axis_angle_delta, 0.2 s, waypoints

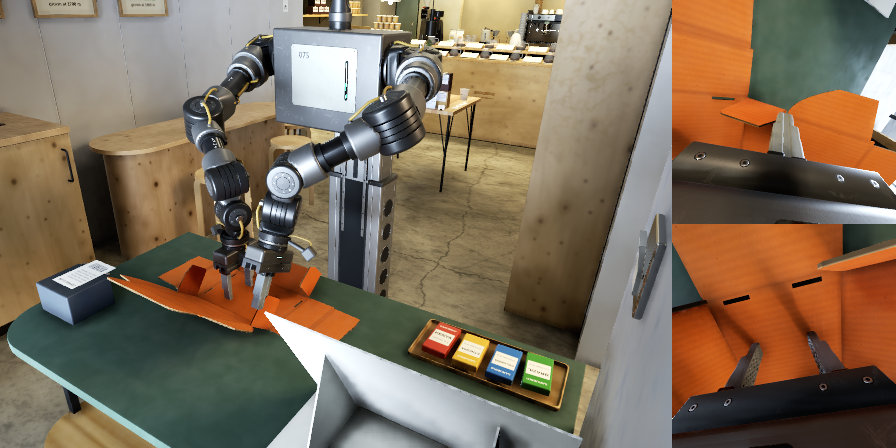R 521 15 15, 0 0 -100, -100 0 0, 64. L 628 178 91, 43 0 -90, 90 1 43, 0. Base. Camera 1262 775 672, -77 -49 -42, -55 84 2

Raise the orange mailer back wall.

right position: -0.1 -0.1 -1.0; rotation: 0.47 0.46 0.75 0.3; gripper: 6.4
left position: -3.1 -0.2 0.3; rotation: -0.06 0.98 -0.17 0.7
base: 0.0 0.0 0.0
